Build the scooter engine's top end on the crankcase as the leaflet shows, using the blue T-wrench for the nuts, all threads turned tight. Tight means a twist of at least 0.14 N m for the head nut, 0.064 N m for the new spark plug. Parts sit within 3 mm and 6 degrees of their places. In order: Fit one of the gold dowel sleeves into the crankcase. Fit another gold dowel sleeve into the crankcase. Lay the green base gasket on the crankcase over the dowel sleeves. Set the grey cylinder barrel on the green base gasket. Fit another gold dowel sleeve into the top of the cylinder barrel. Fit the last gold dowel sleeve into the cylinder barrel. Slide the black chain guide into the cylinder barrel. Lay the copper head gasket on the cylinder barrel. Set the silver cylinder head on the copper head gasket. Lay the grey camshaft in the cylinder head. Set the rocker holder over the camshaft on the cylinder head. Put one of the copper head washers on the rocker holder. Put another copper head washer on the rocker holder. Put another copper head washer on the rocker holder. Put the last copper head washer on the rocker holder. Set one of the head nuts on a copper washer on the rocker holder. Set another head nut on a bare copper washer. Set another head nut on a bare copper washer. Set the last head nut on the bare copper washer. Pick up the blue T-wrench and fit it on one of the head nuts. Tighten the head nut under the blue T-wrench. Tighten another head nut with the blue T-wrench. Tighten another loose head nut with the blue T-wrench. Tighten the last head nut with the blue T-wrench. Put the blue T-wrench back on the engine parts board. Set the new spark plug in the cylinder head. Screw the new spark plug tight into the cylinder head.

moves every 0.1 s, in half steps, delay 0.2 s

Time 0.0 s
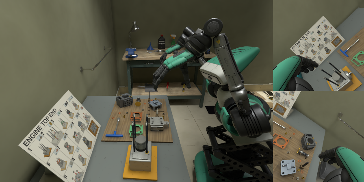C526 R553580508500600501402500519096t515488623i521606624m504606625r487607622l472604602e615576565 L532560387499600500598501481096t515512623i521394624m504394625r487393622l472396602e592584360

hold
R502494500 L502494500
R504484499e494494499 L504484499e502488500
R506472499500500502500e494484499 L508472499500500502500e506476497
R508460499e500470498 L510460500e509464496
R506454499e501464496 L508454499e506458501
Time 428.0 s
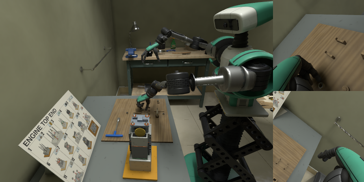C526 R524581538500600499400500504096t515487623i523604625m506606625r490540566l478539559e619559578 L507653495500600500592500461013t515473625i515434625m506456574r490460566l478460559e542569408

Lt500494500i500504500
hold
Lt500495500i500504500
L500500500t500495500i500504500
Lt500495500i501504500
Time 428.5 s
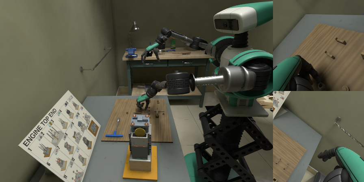C526 R524581538500600499400500504096t515487623i523604625m506606625r490540566l478539559e619559578 L507653495500600500592500461006t515468625i515437625m506456574r490460566l478460559e542569408

Lt500497500i501504500
Lt500496499i500503499
Lt501493497i501507497m500500497r500500497l501500498
hold
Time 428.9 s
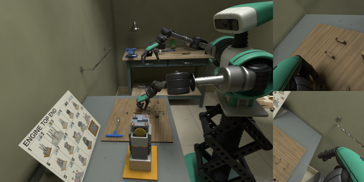C526 R524581538500600499400500504096t515487623i523604625m506606625r490540566l478539559e619559578 L507653495500600500592500461002t515465625i516440626m506456574r490460566l478460559e542569408

Lt500491497i501508498m500500497r500500497l501500497
Lm500500497r500500497
Lt501492498m500500497r500500497l500500498
Lm500500497r500500497l500500498
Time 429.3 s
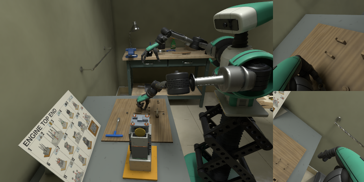C526 R524581538500600499400500504096t515487623i523604625m506606625r490540566l478539559e619559578 L507653495500600500592500461001t515464624i516440625m507456571r490460563l479460556e542569408

hold
Lm500500497r500499498l500499498
L500498500
L500492500
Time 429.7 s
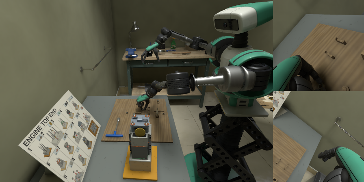C526 R524581538500600499400500504096t515487623i523604625m506606625r490540566l478539559e619559578 L507653495500600500592500461001t515464624i516441625m507456567r490460559l479460554e542569408

L500484500m500500498r499499499l500499499
L500472500
L500462500e497474496
L500462500
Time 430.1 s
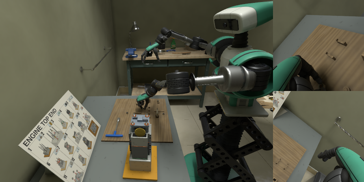C526 R524581538500600499400500504096t515487623i523604625m506606625r490540566l478539559e619559578 L507650495500600500592500461001t515464624i516441625m507456564r490459558l478459552e542567407

L500466500
L500480498
hold
hold
